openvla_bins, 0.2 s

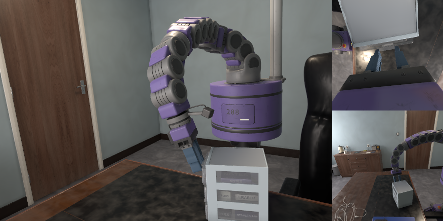R 90 151 693, 39 92 8, -28 20 -94, 39. Camera 430, -8 -98 -19

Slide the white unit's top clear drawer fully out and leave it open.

119 128 131 128 129 128 87
